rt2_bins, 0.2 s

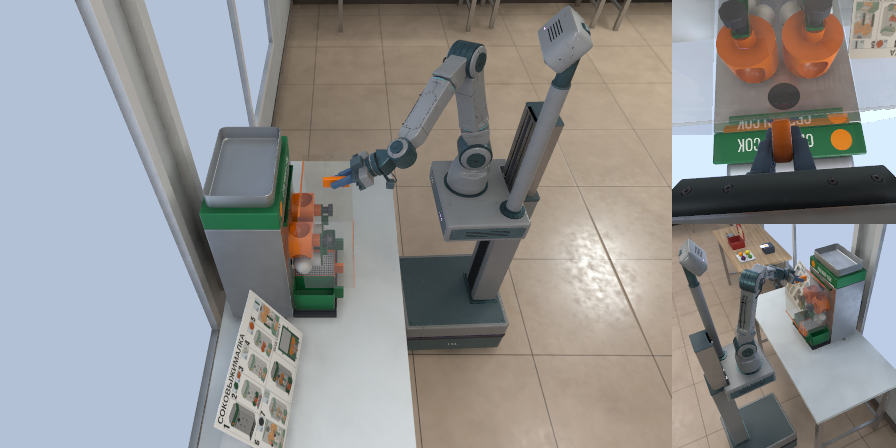R 563 254 517, 86 -4 -51, 5 100 0, 16. Base. Camera 586 1312 1547, -1 -65 -76, -100 3 -1

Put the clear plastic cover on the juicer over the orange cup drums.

0 138 127 128 128 128 128 255 128 128 128
